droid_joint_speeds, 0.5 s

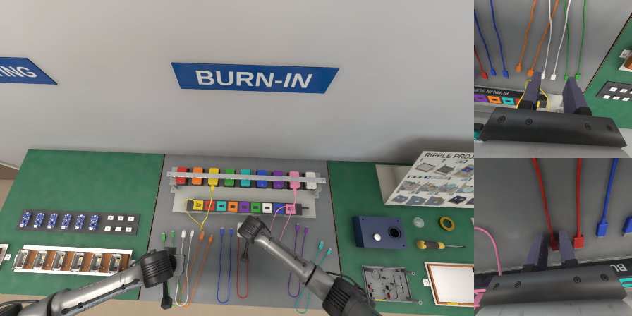R joints -1 12 -53 86 7 -76 55, 242 -49 21, 0 0 -100, 4 100 0, 22. L joints -8 50 -61 128 15 -80 66, 139 215 154, 0 1 -100, 5 100 1, 38. Torso joints 618. Base. Head 0 69. Camera 216 0 941, 36 0 -93, 0 -100 0

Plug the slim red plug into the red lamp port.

[0.01, -0.01, 0.00, -0.05, 0.00, 0.04, -0.01, 1.00, 0.00, 0.00, 0.00, 0.00, 0.00, 0.00, 0.00, 0.60, 0.000, 0.000, 0.000, 0.000, 0.00, 0.00]
